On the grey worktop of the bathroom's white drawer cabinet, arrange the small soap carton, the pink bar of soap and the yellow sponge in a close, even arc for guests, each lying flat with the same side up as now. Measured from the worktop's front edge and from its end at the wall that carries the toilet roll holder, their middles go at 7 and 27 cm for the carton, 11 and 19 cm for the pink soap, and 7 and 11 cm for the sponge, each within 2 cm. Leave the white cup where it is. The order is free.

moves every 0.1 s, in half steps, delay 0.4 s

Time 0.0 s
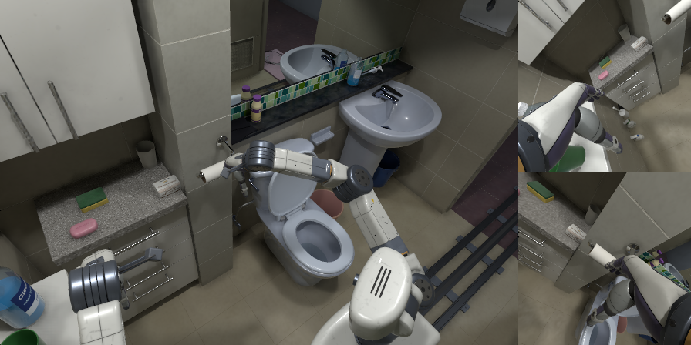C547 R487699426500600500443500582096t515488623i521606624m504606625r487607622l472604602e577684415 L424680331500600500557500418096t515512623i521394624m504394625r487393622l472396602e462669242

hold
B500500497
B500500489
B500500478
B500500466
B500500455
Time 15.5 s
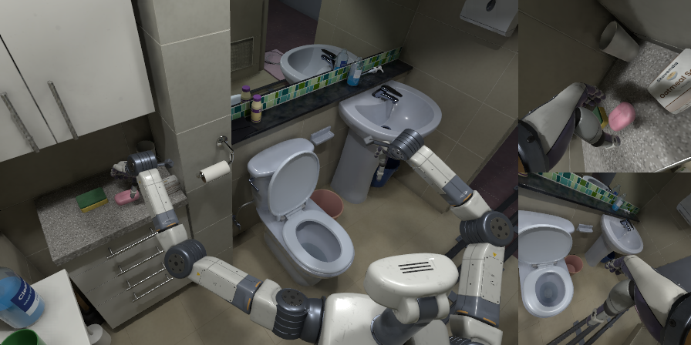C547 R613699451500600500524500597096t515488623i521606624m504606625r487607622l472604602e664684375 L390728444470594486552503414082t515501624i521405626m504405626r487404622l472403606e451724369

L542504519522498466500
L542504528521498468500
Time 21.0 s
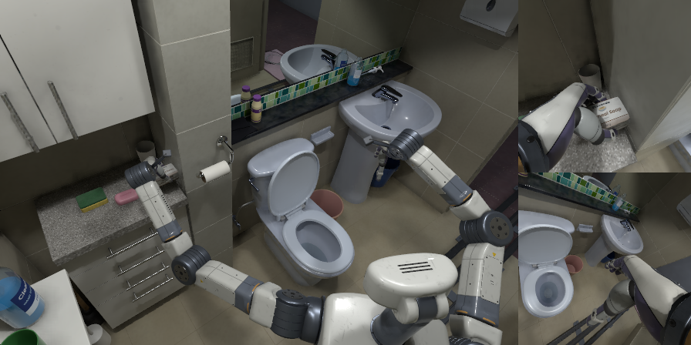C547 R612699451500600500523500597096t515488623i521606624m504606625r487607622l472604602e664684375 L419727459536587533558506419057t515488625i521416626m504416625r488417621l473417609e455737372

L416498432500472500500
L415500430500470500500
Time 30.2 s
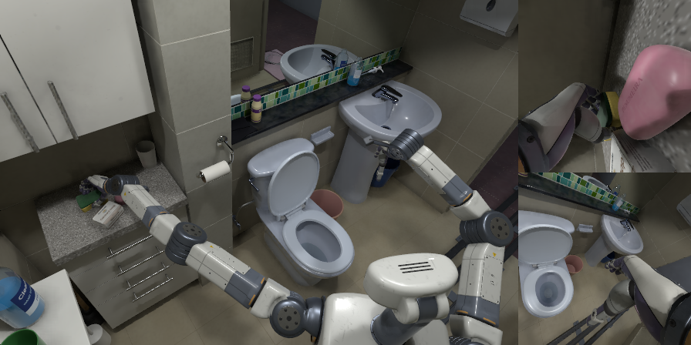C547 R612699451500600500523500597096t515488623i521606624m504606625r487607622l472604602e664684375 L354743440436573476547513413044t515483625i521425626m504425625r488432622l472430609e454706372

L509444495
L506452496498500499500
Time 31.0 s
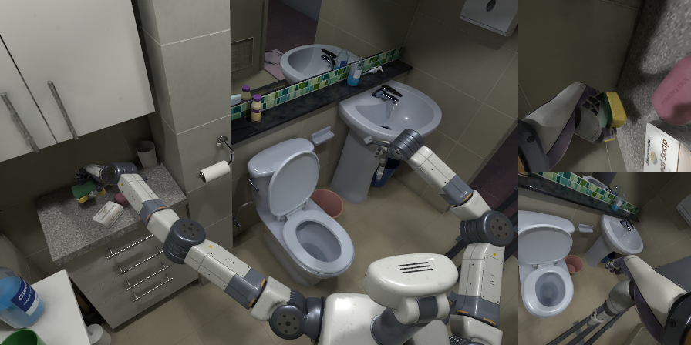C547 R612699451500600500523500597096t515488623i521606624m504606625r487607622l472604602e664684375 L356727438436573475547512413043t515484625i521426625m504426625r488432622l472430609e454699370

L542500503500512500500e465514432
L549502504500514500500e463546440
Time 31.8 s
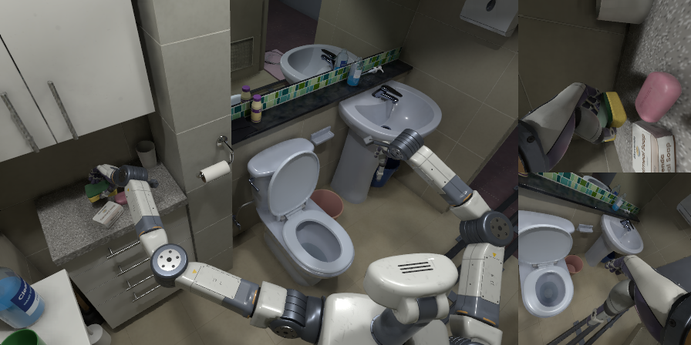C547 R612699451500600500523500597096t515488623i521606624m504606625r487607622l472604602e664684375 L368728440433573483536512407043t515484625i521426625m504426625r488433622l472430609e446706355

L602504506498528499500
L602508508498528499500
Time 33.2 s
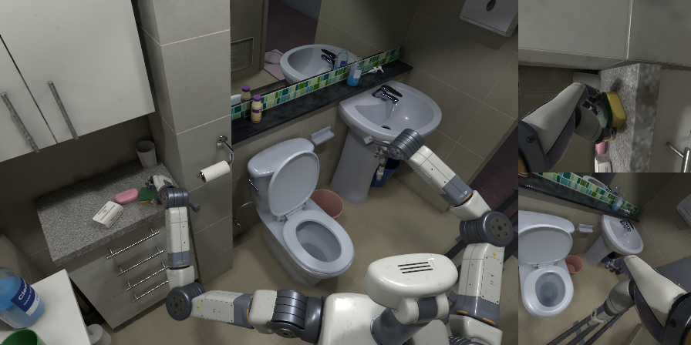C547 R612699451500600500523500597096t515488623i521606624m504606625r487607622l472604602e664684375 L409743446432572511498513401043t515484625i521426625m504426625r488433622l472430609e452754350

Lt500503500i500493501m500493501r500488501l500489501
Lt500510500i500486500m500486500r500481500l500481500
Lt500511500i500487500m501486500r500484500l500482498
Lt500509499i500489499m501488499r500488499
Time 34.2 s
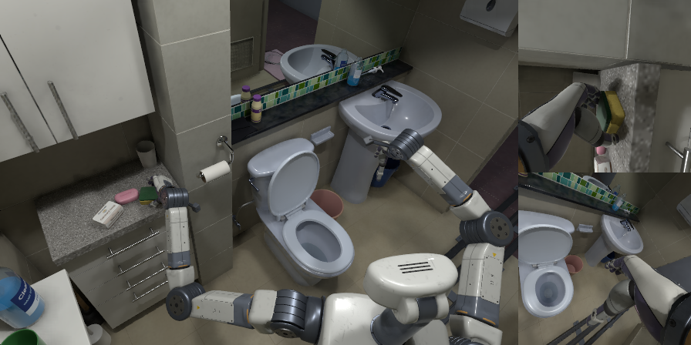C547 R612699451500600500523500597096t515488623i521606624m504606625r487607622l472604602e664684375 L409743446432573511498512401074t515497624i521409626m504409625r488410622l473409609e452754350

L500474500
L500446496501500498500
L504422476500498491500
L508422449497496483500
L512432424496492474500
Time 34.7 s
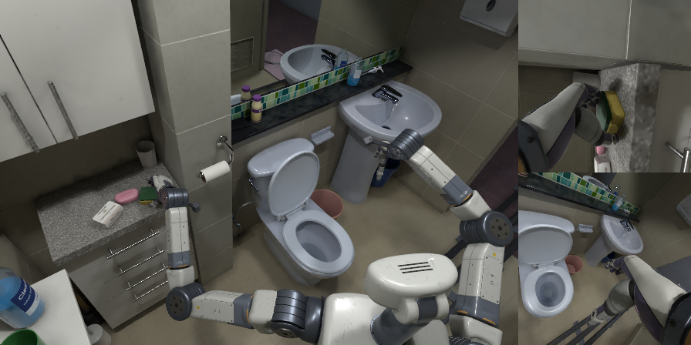C547 R612699451500600500523500597096t515488623i521606624m504606625r487607622l472604602e664684375 L409743446432573511498512401072t515497624i521410626m504409625r488409622l473409609e452754350

L513448407495490467500
L514458404494490464500
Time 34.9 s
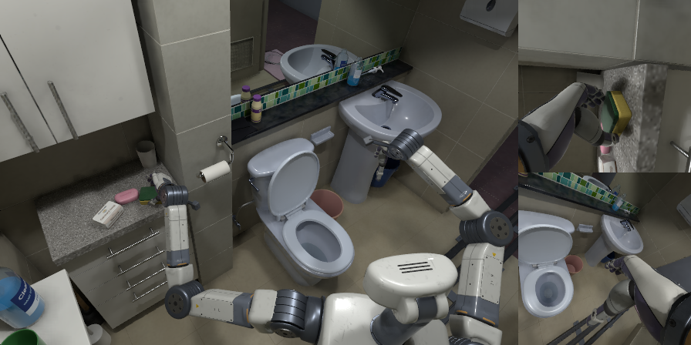C547 R612699451500600500523500597096t515488623i521606624m504606625r487607622l472604602e664684375 L408740446432572511498513401072t515497624i521410626m504409625r488409622l473409609e451751351

L513462407493492466500
L513466416494492469500
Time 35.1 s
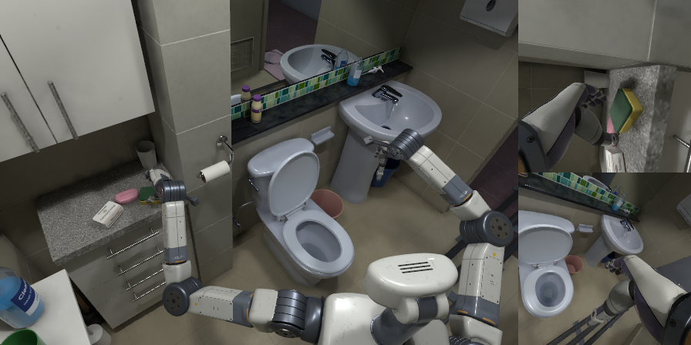C547 R612699451500600500523500597096t515488623i521606624m504606625r487607622l472604602e664684375 L410730441436576509500512401072t515497624i521410626m504410625r488409622l473409609e450748352

L512470424495492472500
L509478436496494479500
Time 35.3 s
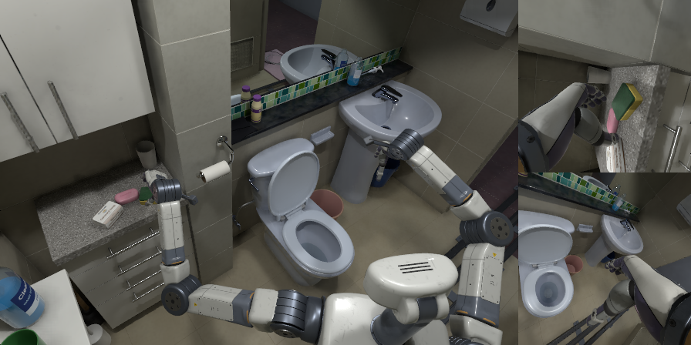C547 R612699451500600500523500597096t515488623i521606624m504606625r487607622l472604602e664684375 L411726435442581507503511401072t515497624i521410626m504410625r488409622l473409609e449746352

L507482450497494483500
L504490471496496489500
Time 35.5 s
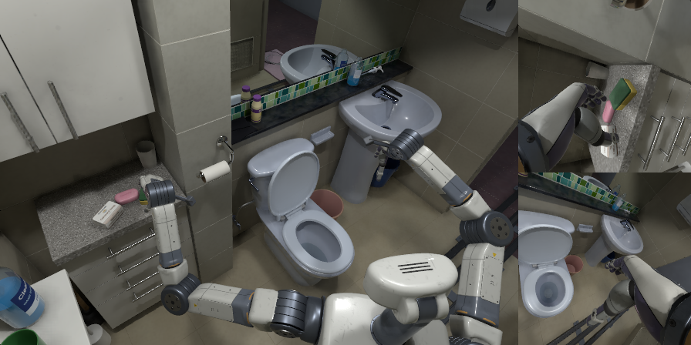C547 R612699451500600500523500597096t515488623i521606624m504606625r487607622l472604602e664684375 L413722423454589504508508401072t515497624i521410626m504410625r488409622l473409609e449745353

L500496489498498495500
hold
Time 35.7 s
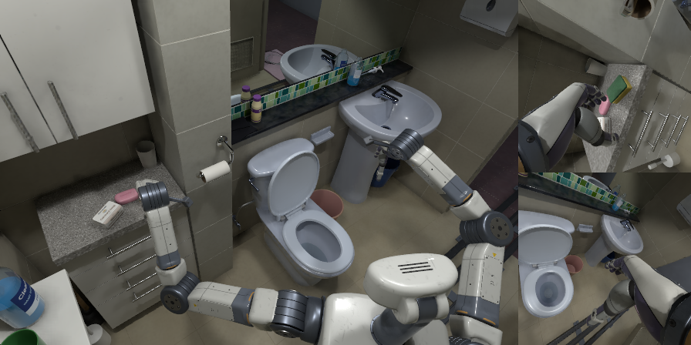C547 R612699451500600500523500597096t515488623i521606624m504606625r487607622l472604602e664684375 L415718415463593502511506401072t515497624i521410626m504410625r488409622l473409609e449744353

L499500502
hold
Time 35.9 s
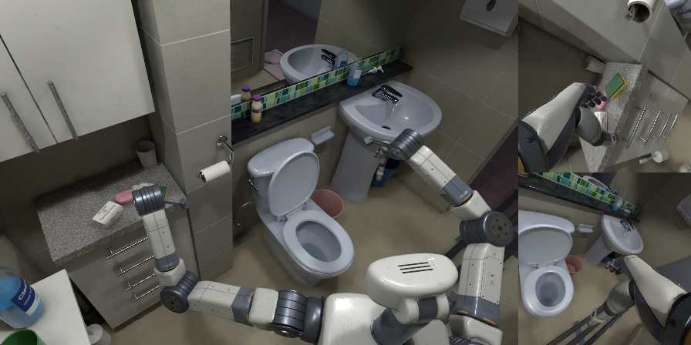C547 R612699451500600500523500597096t515488623i521606624m504606625r487607622l472604602e664684375 L416717410468595501513505401072t515497624i521410626m504410625r488409622l473409609e449743353

hold
hold
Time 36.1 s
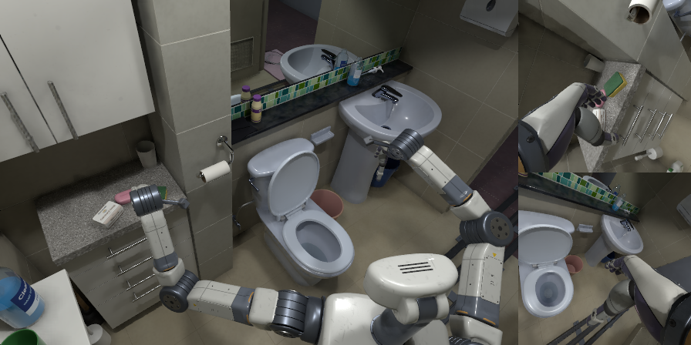C547 R612699451500600500523500597096t515488623i521606624m504606625r487607622l472604602e664684375 L416716408470596499514504401072t515497624i521410626m504410625r488409622l473409609e448742353

hold
hold
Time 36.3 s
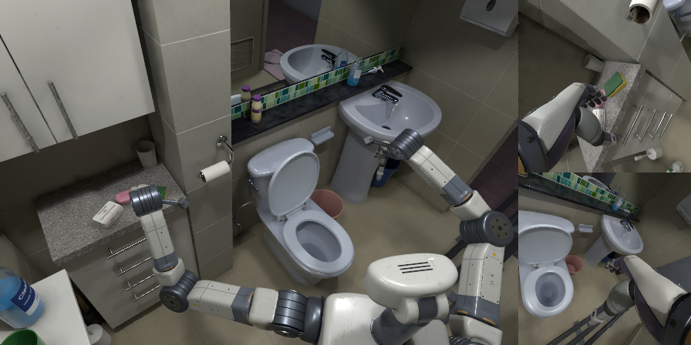C547 R612699451500600500523500597096t515488623i521606624m504606625r487607622l472604602e664684375 L416716408471596500514504401072t515497624i521410626m504410625r488409622l473409609e448742353

hold
hold
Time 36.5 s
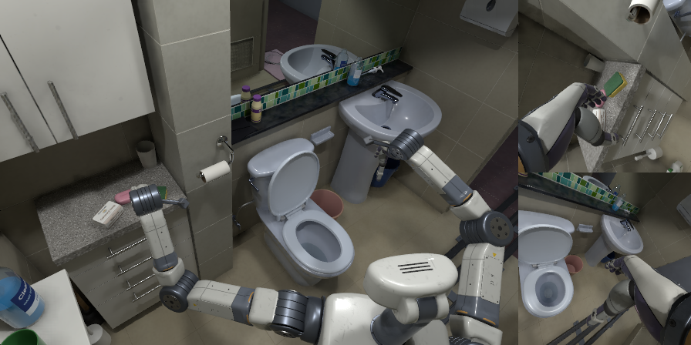C547 R612699451500600500523500597096t515488623i521606624m504606625r487607622l472604602e664684375 L416716408470596499514504401072t515497624i521410626m504410625r488409622l473409609e448742353

hold
hold
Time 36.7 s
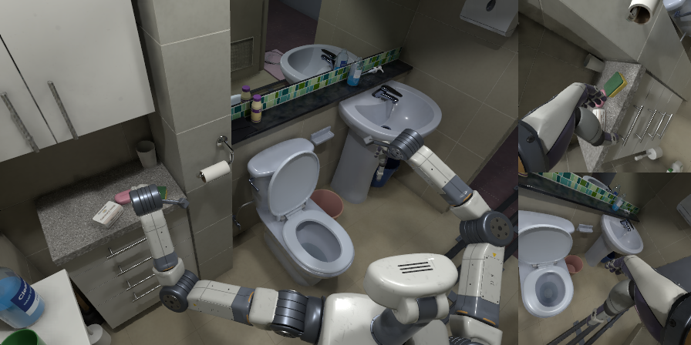C547 R612699451500600500523500597096t515488623i521606624m504606625r487607622l472604602e664684375 L416716408470596499514504401072t515497624i521410626m504410625r488409622l473409609e448742353

hold
hold
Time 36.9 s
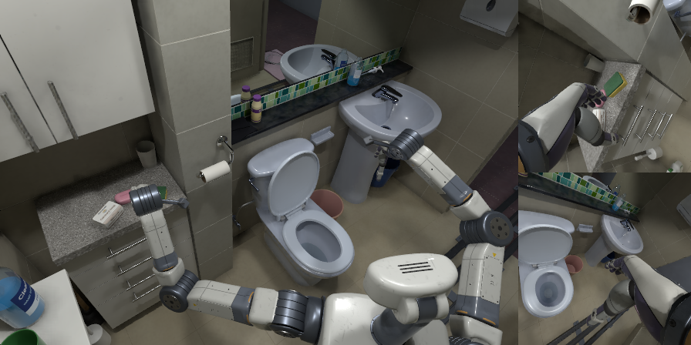C547 R612699451500600500523500597096t515488623i521606624m504606625r487607622l472604602e664684375 L416716408470596499514504401072t515497624i521410626m504410625r488409622l473409609e448742353

done
